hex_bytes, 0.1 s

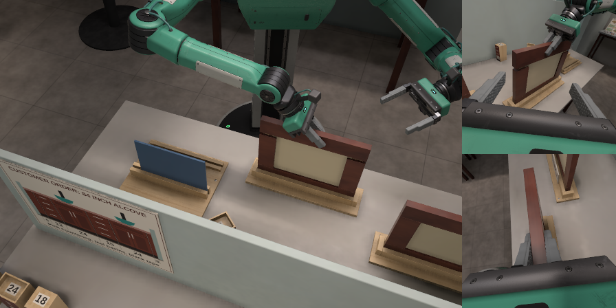R 230 938 784, 65 71 -26, -37 0 -93, 19. L 437 905 843, -91 24 -35, -36 0 93, 110. Base. Camera 1177, -1 79 62, 100 1 0

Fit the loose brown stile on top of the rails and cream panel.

7E780381F800800800FFF800800800800800800005800800800
